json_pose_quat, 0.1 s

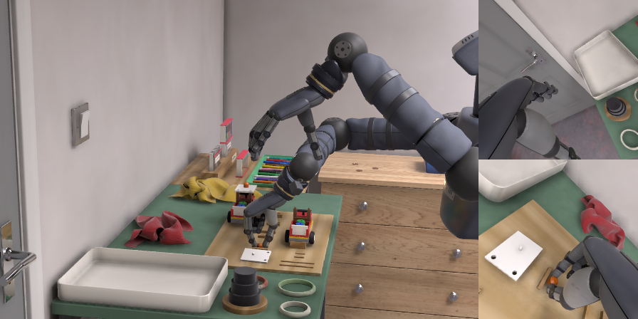R 578 -12 874, 0 0 -100, 100 0 0, 3, tips 15 32 124, 16 58 126, 6 43 73, -10 41 64, -21 40 58. L 520 390 1200, 0 0 -100, -100 0 0, 96, tips 15 12 123, 21 -106 124, 4 -106 125, -13 -107 122, -28 -104 102. Camera 533 1865 1550, 5 -97 -24, -100 -6 2
{"right": {"position": [0.578, -0.012, 0.874], "rotation": [0.001, -0.706, -0.708, -0.001], "gripper": 0.003, "thumb": [0.015, 0.032, 0.124], "index": [0.016, 0.058, 0.126], "middle": [0.006, 0.043, 0.073], "ring": [-0.010, 0.041, 0.064], "little": [-0.021, 0.040, 0.058]}, "left": {"position": [0.520, 0.390, 1.200], "rotation": [0.000, 0.707, -0.707, 0.000], "gripper": 0.096, "thumb": [0.015, 0.012, 0.123], "index": [0.021, -0.106, 0.124], "middle": [0.004, -0.106, 0.125], "ring": [-0.013, -0.107, 0.122], "little": [-0.028, -0.104, 0.102]}}

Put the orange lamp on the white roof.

{"right": {"position": [0.578, -0.011, 0.881], "gripper": 0.000, "thumb": [0.016, 0.041, 0.122], "index": [0.017, 0.050, 0.123], "middle": [0.006, 0.043, 0.070], "ring": [-0.010, 0.041, 0.061], "little": [-0.020, 0.040, 0.055]}}
